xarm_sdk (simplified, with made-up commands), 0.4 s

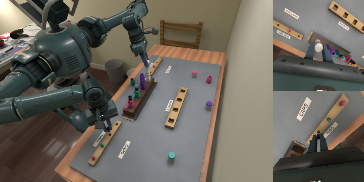R 430 -256 76, -1 0 -100, -65 -76 1, 10. L 459 101 172, 24 8 -97, 29 -96 0, 24. Base. Camera 752 -512 604, -39 63 -67, 89 43 -11
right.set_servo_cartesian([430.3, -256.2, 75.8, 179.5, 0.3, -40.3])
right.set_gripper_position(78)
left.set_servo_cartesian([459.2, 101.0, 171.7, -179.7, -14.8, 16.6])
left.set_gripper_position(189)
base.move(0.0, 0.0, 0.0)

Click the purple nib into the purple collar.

right.set_servo_cartesian([431.6, -245.1, 82.8, 179.5, 0.3, -38.5])
right.set_gripper_position(0)
left.set_servo_cartesian([459.1, 101.0, 164.6, -179.7, -14.8, 16.6])
left.set_gripper_position(284)
base.move(-0.1, 0.1, 0.0)
